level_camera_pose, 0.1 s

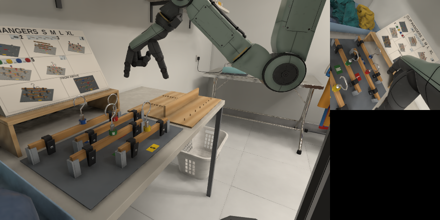R -65 108 631, 4 98 21, -99 1 13, 83, tips 19 -13 147, 19 125 148, 8 52 90, -13 48 80. Base. Camera 346, 1 36 93, 100 -2 0
R484527408504598521401501513083t500500500i500500500m500500500r500500500 B500500500

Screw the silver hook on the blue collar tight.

done
